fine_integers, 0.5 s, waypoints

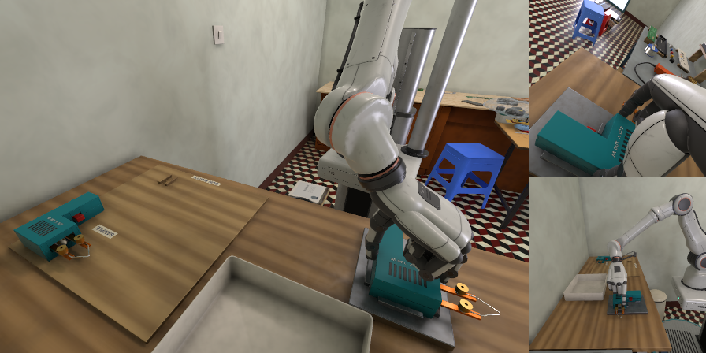R 522 213 66, -7 0 -100, -15 99 1, 63, tips 22 9 177, 22 124 178, 9 64 89, -15 61 79, -31 59 72. Base. Camera 925 174 433, -71 -48 -51, -57 82 0
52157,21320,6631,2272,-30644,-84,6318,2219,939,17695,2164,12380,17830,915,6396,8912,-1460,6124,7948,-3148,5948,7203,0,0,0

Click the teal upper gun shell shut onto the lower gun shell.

51918,21585,6292,2140,-31193,-123,4823,2258,4137,17400,2341,9168,17534,917,6398,8902,-1491,6161,7931,-3088,5944,7191,17,-3,-1
